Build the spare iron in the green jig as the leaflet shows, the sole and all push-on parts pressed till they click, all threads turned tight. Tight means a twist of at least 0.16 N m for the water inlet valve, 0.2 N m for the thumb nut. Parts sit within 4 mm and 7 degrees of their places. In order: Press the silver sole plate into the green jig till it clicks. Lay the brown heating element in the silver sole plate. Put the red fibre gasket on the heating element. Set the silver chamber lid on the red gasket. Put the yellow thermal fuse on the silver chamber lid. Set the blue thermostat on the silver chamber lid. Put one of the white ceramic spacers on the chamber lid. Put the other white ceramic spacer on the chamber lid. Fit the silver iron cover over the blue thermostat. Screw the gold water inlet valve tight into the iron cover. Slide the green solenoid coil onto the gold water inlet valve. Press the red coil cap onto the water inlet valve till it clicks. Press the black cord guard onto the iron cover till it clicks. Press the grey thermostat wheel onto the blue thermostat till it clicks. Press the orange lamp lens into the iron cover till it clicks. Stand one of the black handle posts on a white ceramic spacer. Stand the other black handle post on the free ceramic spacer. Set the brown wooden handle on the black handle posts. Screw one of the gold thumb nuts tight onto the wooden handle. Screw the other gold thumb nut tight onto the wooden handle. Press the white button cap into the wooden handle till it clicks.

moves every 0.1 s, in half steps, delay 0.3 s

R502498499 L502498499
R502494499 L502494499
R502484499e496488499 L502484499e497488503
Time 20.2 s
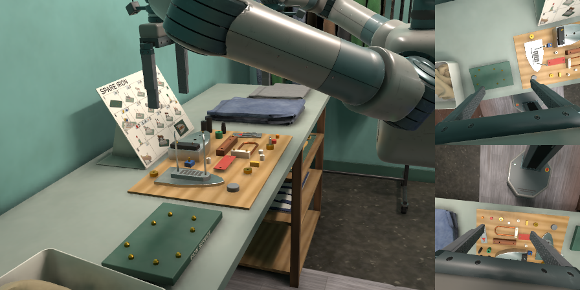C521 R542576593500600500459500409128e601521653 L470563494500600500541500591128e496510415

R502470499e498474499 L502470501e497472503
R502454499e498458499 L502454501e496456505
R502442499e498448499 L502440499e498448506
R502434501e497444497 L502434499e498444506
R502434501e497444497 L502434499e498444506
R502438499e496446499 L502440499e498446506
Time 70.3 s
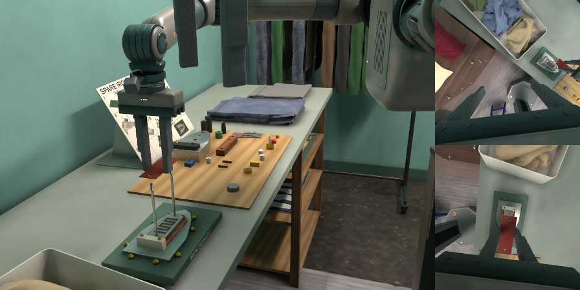C521 R464593463500600500407500536039e501511539 L497526380500600500459500591128e558493333

R503498503
hold
R503498505
hold
R503498503
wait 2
R503512503498500501500
R503526503
R503538503495500503500
R503540503
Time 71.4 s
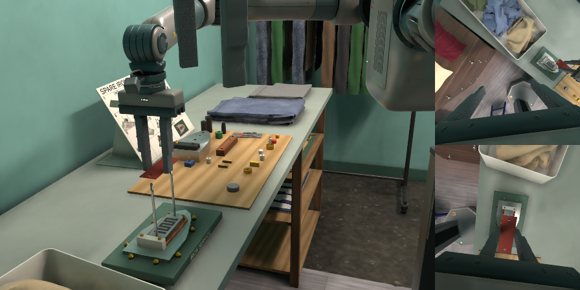C521 R464593463500600500407500536039e501512539 L497526380500600500459500591128e558493333

R502534501
R503526503
R502514501
hold
hold
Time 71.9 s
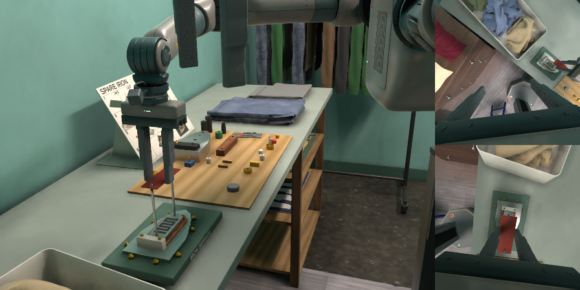C521 R464601463499600498407500536039e501516540 L497526381500600500459500591128e558493333

hold
R503514503
R503530503
R503554503
R501572502
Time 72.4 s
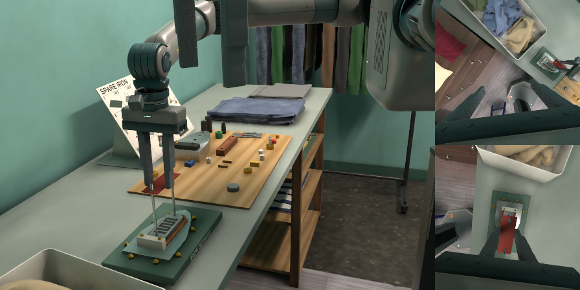C521 R464603463499600498407500536039e501517540 L497526380500600500459500591128e558493333

R501584502
R502588501
R504580501
R504568501
R503552503
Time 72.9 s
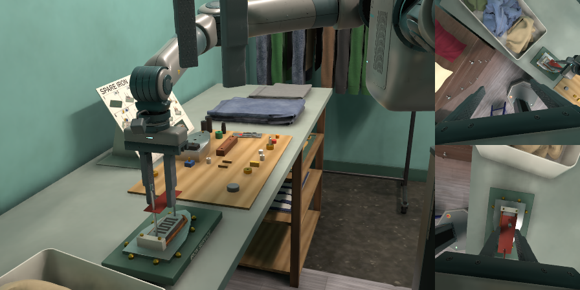C521 R464618463499600498407500536039e502527538 L497526380500600500459500591128e558493333

R501534502
R501518502
R501506502
hold
hold
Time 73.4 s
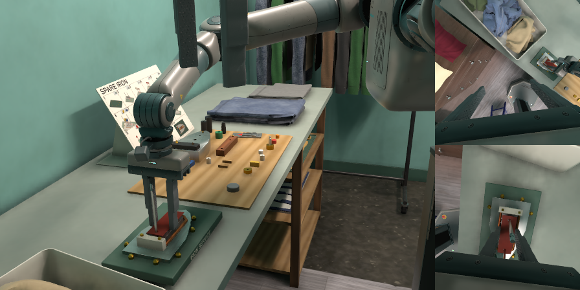C521 R464629463499600498407500536039e503534537 L497526380500600500459500591128e558493333

hold
R504498501500500500513
hold
hold
hold
R501498502
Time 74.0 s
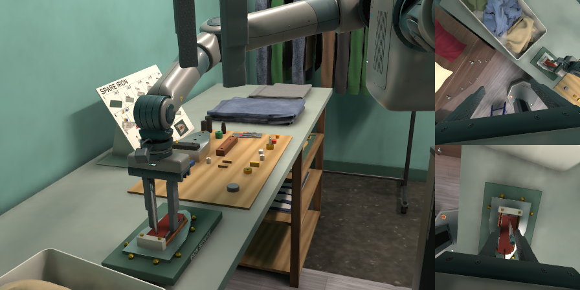C521 R464629463499600498407500536052e503534536 L497526380500600500459500591128e558493333

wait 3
R502480501
R504460501
R501428502
R503402503
R501376502
R503362503500500500504
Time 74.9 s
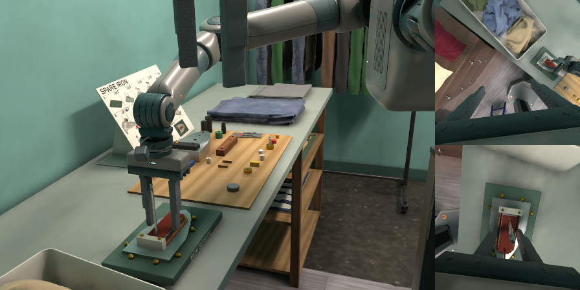C521 R464625463499600498407500536052e502531537 L497526380500600500459500591128e558493333

R503366503
R506382508500498500500
R511414522501494498500e499446518
R516442540501490498500e499458535
R525472567501486498500
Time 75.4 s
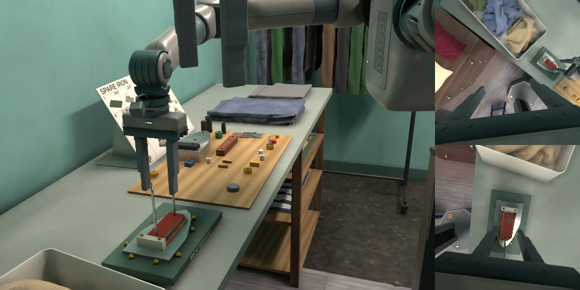C521 R464600463498600497407499536056e501515541 L497526381500600500459500591128e558493333

R533492592500482500500
R542506619500476500500
R549512640500468500500
R554520652501462498500
R557526656501458498500
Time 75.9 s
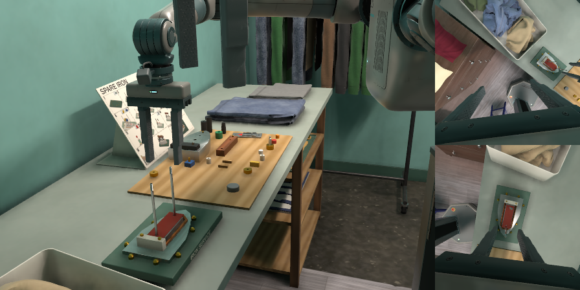C521 R468592474499600497404499528056e501508557 L497526380500600500459500591128e558493333

R557532656502456499500
R557534656502454499500
R556536654502452499500e553512633
R556536654502450499500e562508631
R556536654502448499500
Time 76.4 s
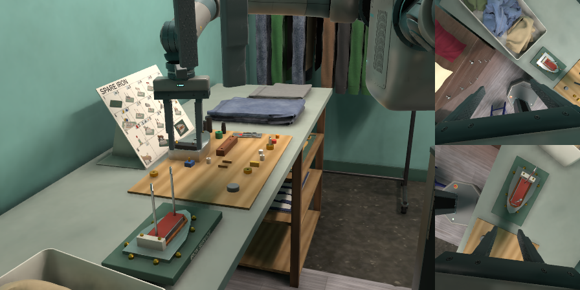C521 R479597505499600497400499500056e508510588 L497526381500600500459500591128e558493333

R555534656502448499500
R555534656501448498500
R555536656500448500500
R556536654502446501500e604512613
R556536654502446501500e608508604
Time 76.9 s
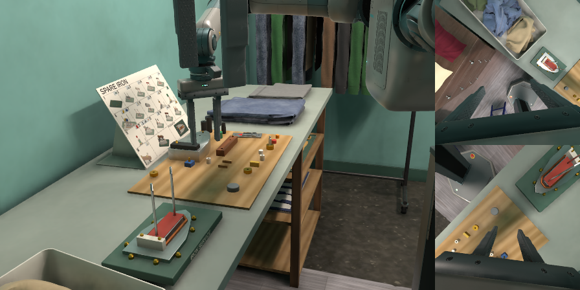C521 R489603534500600498405499468056e520512611 L497526381500600500459500591128e558493333

R556536654502446501500e613506595
R556536654502448501500
R557538656502450501500
R556536654502450501500
R555536656502452501500
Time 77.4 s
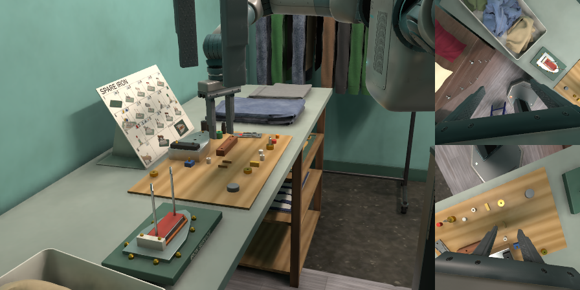C521 R501612569500600499427499432056e548515639 L497526381500600500459500591128e558493333

R554534653502454501500e622506554
R556534654502456501500
R554534653502460501500
R554534652502464501500
R552534643502468501500
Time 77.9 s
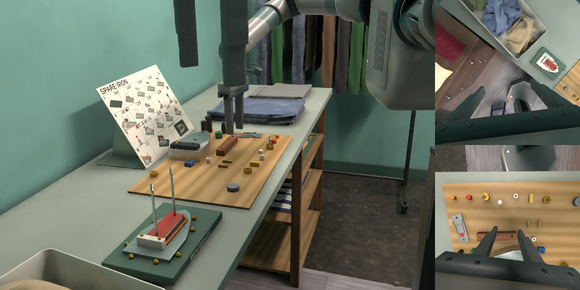C521 R513620601500600499455499411056e575517652 L497526381500600500459500591128e558493333

R547532625502474501500
R537530601502482501500
R526526571502490501500
R517522546502494501500
R508514523
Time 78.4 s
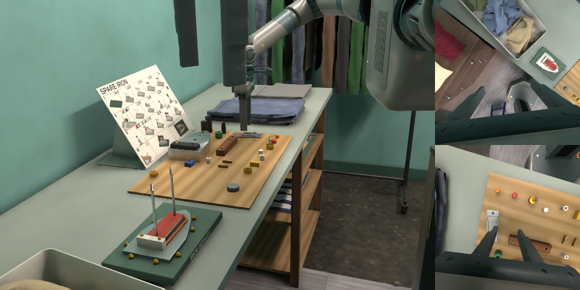C521 R523627630500600499477499403056e595520656 L497526381500600500459500591128e558493333

hold
hold
hold
hold
hold
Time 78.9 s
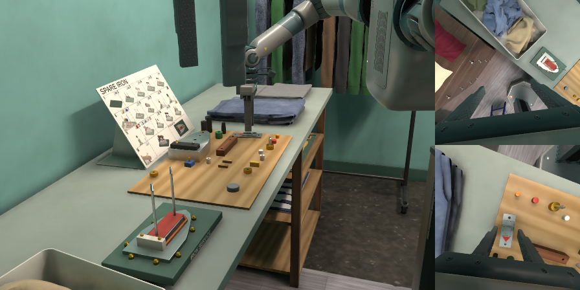C521 R526631638500600500481500402056e597521657 L497526381500600500459500591128e558493333

hold
R501498496
hold
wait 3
R500510500
R500522500
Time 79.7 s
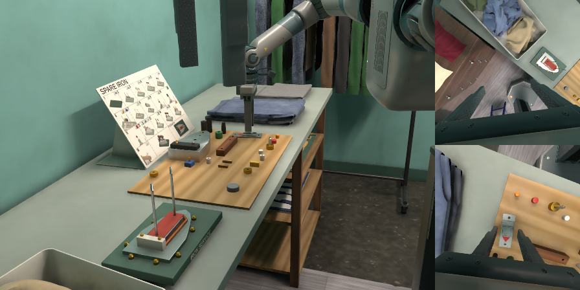C521 R526631638500600500480500402056e597521657 L497526381500600500459500591128e558493333

R500532500501500498500
R501534498
R501528498
R502522499
R502512501
hold
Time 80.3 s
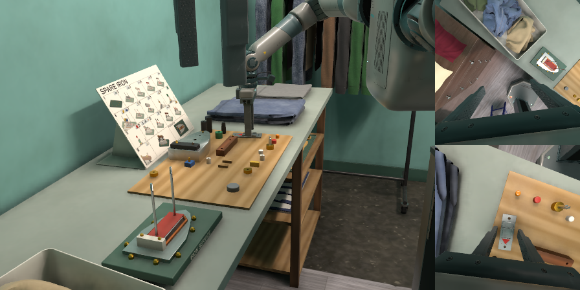C521 R525636638501600500481500402056e593522656 L497526381500600500459500591128e558493333

hold
R502498499499500502476
hold
hold
R502498501500500500500
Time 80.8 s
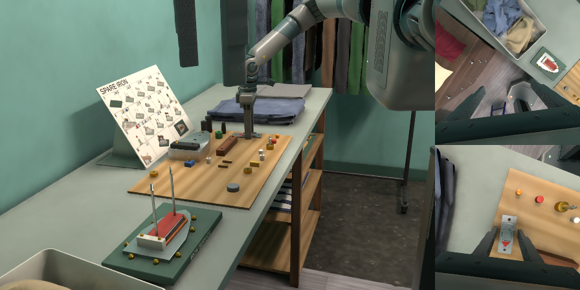C521 R525639638501600500481500402051e593522656 L497526381500600500459500591128e558493333

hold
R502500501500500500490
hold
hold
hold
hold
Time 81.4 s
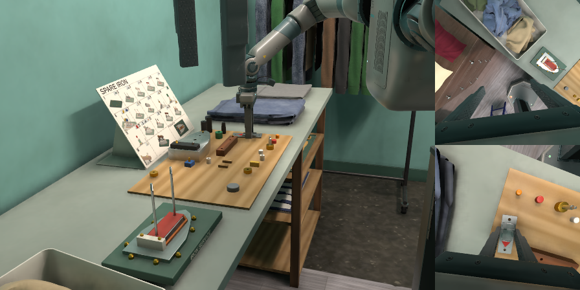C521 R526639638500600500481500402039e593522656 L497526381500600500459500591128e558493333

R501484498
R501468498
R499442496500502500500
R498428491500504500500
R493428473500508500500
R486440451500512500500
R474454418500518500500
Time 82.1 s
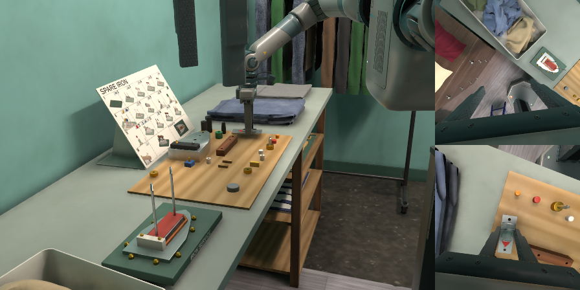C521 R525631637500600500480500402040e596521657 L497526381500600500459500591128e558493333

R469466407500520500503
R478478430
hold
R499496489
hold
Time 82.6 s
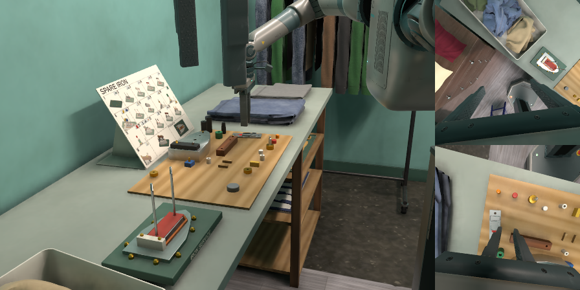C521 R521622624500600500470500405032e593520656 L497526381500600500459500591128e558493333

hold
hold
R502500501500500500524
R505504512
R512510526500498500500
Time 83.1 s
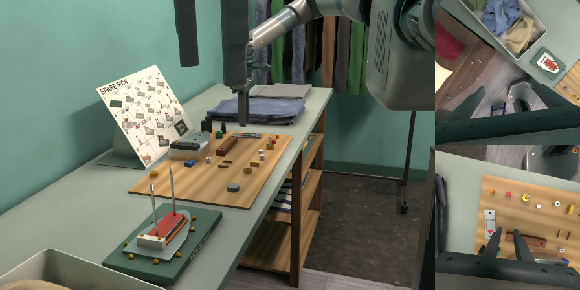C521 R520622622500600500468500405032e590520656 L497526381500600500459500591128e558493333

R518520546500492500500
R524528558500484500500
R524534565500480500500
R523534560500482500500
R517530546502488501500
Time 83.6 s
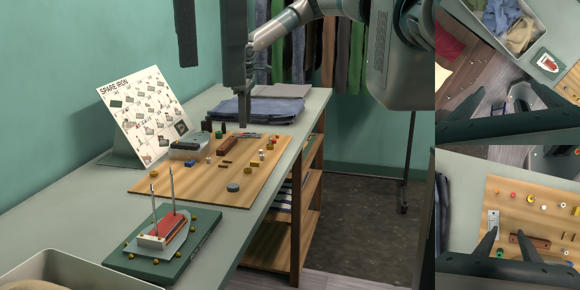C521 R522625628500600500472500404056e593520656 L497526381500600500459500591128e558493333

R511524530
R507514514
hold
hold
hold
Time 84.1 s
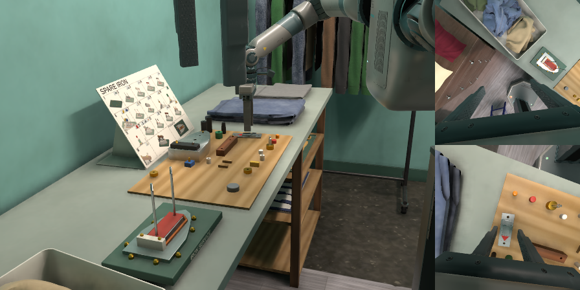C521 R525631637500600500480500402056e597522657 L497526381500600500459500591128e558493333

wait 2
R502508501
R502520501
R502530499498500499500
R501534498
R501530498
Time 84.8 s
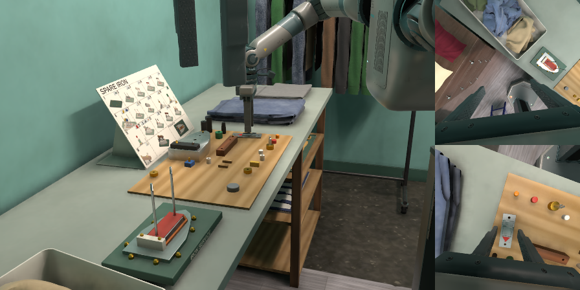C521 R525632637500600501480501402056e596522657 L497526381500600500459500591128e558493333

R502522501
R502512501
hold
R502500499
R502498499499500502476
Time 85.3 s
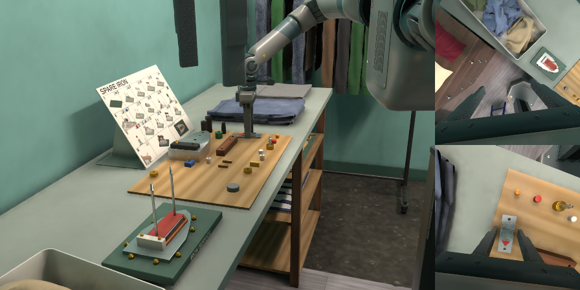C521 R525638637500600500480500402056e593523656 L497526381500600500459500591128e558493333

hold
hold
hold
hold
hold
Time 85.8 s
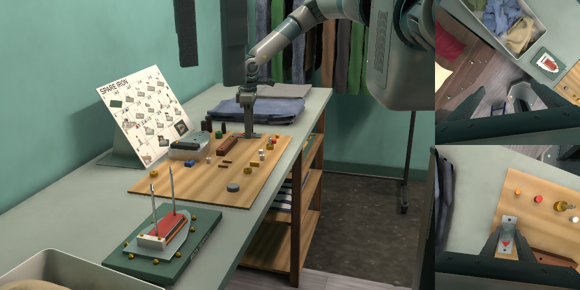C521 R525638637500600499480499402039e594523656 L497526381500600500459500591128e558493333

R500484500500500500490
R500468500
R501442498
R500428492500504500500
R493426473500506500500
R486438451500512500500
R473452418500518500500e455486496
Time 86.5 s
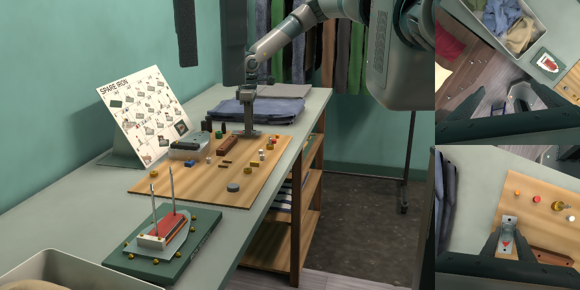C521 R525633637500600499480499402039e597522657 L497526381500600500459500591128e558493333

R463462391501524498500e426492488
R454464365501532498500e401490483
R450462350500536500500e388494476
R448462341500542500500e373494465
R448460339500546500500e366492457
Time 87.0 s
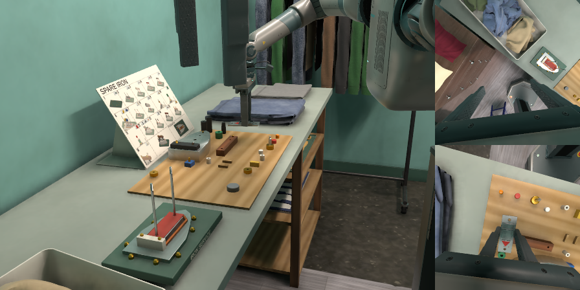C521 R520622623500600500469500405039e589520656 L497526381500600500459500591128e558493333

R449462337498550499500e359492445
R448462339498552501500e360494435
R448462339498554501500e362492427
R448462339498554501500e360494412
R448462339498556499500e363492403
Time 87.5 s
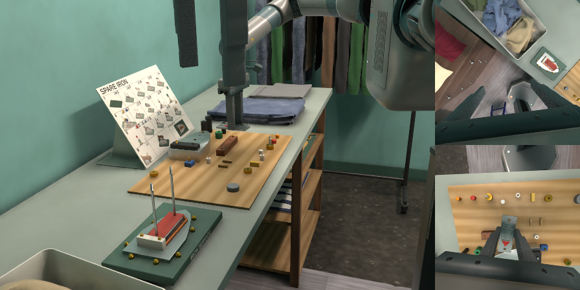C521 R509614590500600501441501419039e561518647 L497526381500600500459500591128e558493333

R448462339500556500500
R448462339500558500500
R448462339499558502500
R448462339498558501500e395490374
R450462339498556501500e402488364
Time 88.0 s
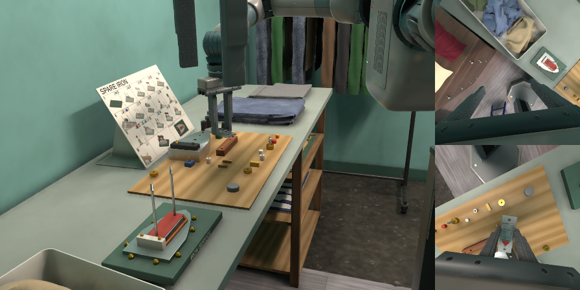C521 R498607560500600500416501445039e538517632 L497526381500600500459500591128e558493333

R448462341498554501500e413486362
R450462341499552502500e421488354
R448462341499552502500e432488353
R450462341499550502500e441492345
R448468341499546502500e450492339
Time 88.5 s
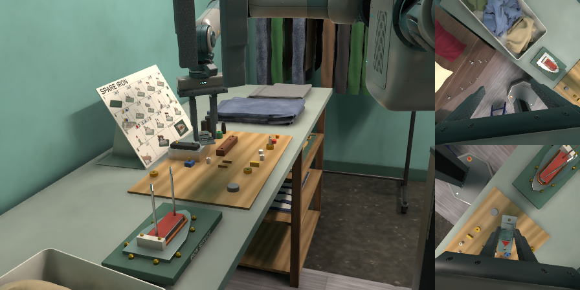C521 R485599523501600500401501487039e512514599 L497526380500600500459500591128e558493333

R448474341498542501500
R447484343498538501500
R450490348499534502500
R458494366499526502500
R464496389499518504500
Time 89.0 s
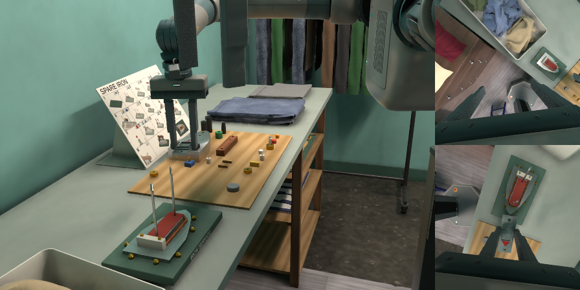C521 R475594493501600500402501518039e503512572 L497526380500600500459500591128e558493333

R474496420
R483498450
R492498477499502502500
hold
R500498500
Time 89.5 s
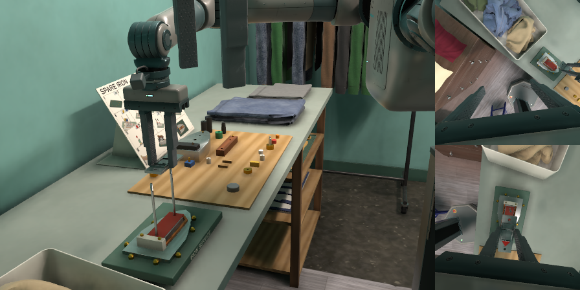C521 R466592465500600500407500536039e501514541 L497526380500600500459500591128e558493333

hold
hold
hold
hold
hold
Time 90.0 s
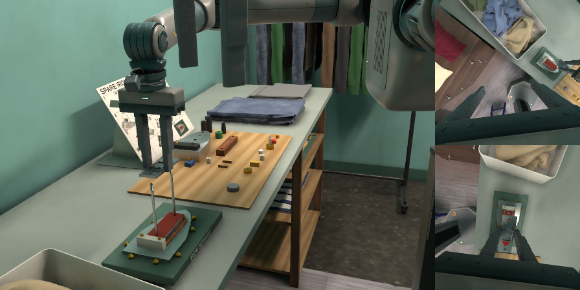C521 R465592463500600500407500537039e501514539 L497526380500600500459500591128e558493333

R505496505
R504496507
hold
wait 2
R502512501502500499500
R502528501507500498500
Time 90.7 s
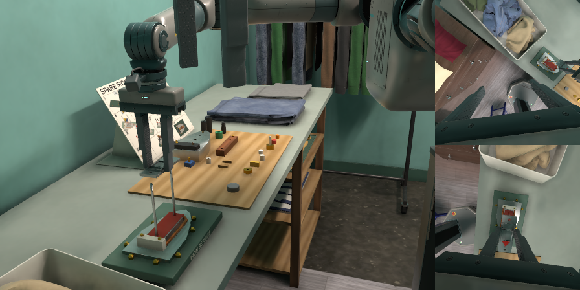C521 R465592463500600500407500536039e501514540 L497526381500600500459500591128e558493333

R502540501
R502542501506500500500
R501536502
R503528503
hold
hold
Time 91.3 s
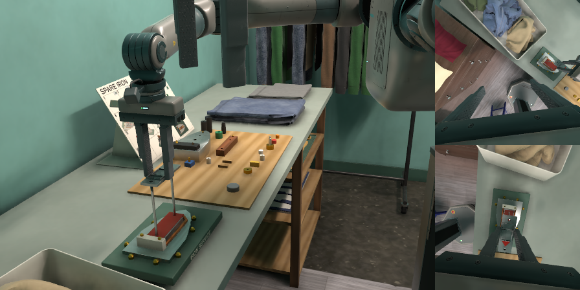C521 R464599463501600504407500536039e501518536 L497526380500600500459500591128e558493333

R502500501
hold
hold
hold
R503512503
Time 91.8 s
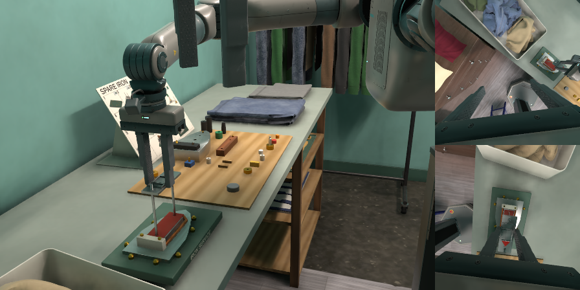C521 R465602463501600504407499536039e502520536 L497526381500600500459500591128e558493333

R503528503
R503554503
R501572502
R501584502
R503586503
